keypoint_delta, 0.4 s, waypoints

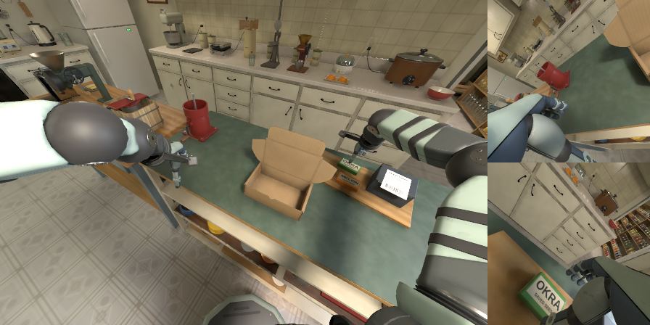R 471 461 495, -1 100 1, 71 0 71, 68, tips 13 -1 104, 18 80 106, 3 80 105, -10 81 102. L -167 335 297, 1 100 0, 8 0 -100, 81, tips 13 10 103, 18 -89 104, 3 -90 105, -11 -90 102. Base. Camera 547, 1 72 70, 100 -1 0

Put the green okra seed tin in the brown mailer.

R506562502497501497505500501t500500501i500500500m500500500r500499500 L500500500499500500500500500 B500500500
